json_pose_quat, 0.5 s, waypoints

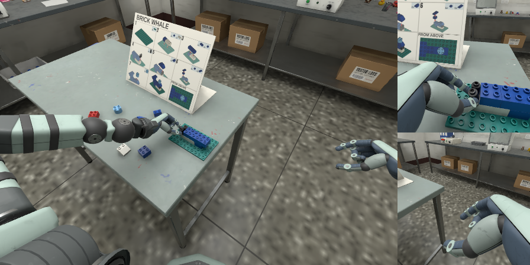R 469 -228 953, 9 71 -70, 99 -12 1, 28, tips 12 11 104, 13 67 106, 5 37 62, -8 34 55. L 512 226 842, 21 -73 -65, -97 -25 -3, 4, tips 14 -28 104, 13 -51 106, 6 -37 57, -8 -35 50. Base. Camera 126 24 1331, 62 21 -76, 32 -95 0
{"right": {"position": [0.469, -0.228, 0.953], "rotation": [0.254, -0.691, -0.612, -0.291], "gripper": 0.028, "thumb": [0.012, 0.011, 0.104], "index": [0.013, 0.067, 0.106], "middle": [0.005, 0.037, 0.062], "ring": [-0.008, 0.034, 0.055]}, "left": {"position": [0.512, 0.226, 0.842], "rotation": [0.245, 0.714, -0.560, 0.342], "gripper": 0.004, "thumb": [0.014, -0.028, 0.104], "index": [0.013, -0.051, 0.106], "middle": [0.006, -0.037, 0.057], "ring": [-0.008, -0.035, 0.050]}, "base": [0.000, 0.000, 0.000]}

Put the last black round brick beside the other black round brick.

{"right": {"index": [0.012, 0.068, 0.105]}, "left": {"position": [0.512, 0.227, 0.852], "rotation": [0.246, 0.714, -0.560, 0.342], "gripper": 0.007, "thumb": [0.013, -0.025, 0.105], "index": [0.013, -0.053, 0.106], "middle": [0.006, -0.037, 0.056]}}
